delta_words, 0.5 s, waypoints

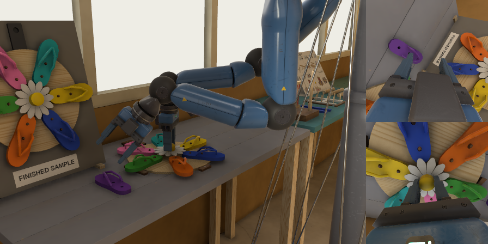R -50 417 1198, 0 100 0, -22 0 -98, 37. L -202 340 947, -66 75 -1, -74 -65 17, 69. Base. Camera 461, 0 27 96, 100 1 0

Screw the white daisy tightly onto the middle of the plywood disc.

R right 0 cw 62 close 9 L right 0 B500500500
